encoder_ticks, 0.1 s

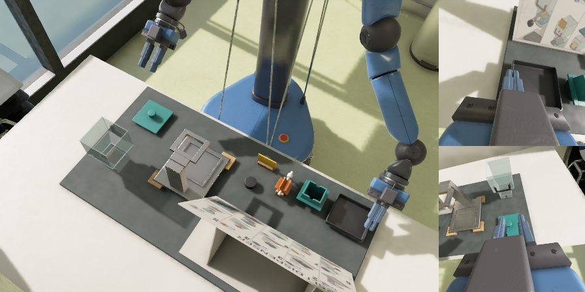R joints 7 -30 124 0 -39 1, 429 -260 932, 81 -11 -58, -13 -99 0, 28. L joints 43 22 42 66 -44 -93, 581 492 787, 81 -10 -57, -13 -99 -1, 2. Torso joints 747. Base. Camera 1066 262 1806, -46 -21 -86, -41 91 0
2129,1706,3455,2043,1606,2054,28,2538,2294,2531,2796,1550,990,2,747,0,0,2048

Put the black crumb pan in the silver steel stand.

2129,1705,3454,2044,1607,2054,28,2535,2252,2649,2731,1518,1088,0,747,0,0,2048
